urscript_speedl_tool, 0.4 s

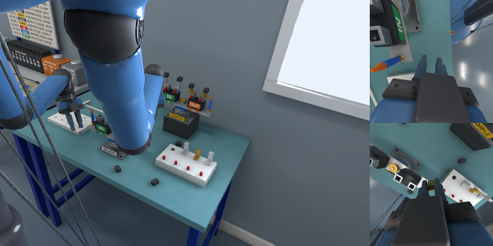R -91 582 916, -6 98 20, 96 0 29, 19. L -423 676 935, 24 94 -24, -71 0 -71, 25. Base. Camera 779, 5 55 84, 100 -10 0

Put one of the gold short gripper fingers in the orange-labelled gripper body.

speedl(in_tool([0.047, -0.128, -0.047, 0.13, 0.00, -0.70]), a=5) # right
rq_move(255) # right
speedl(in_tool([0.000, 0.000, 0.000, 0.00, 0.00, 0.00]), a=5) # left
rq_move(186) # left
set_base([0.000, 0.000, 0.000])
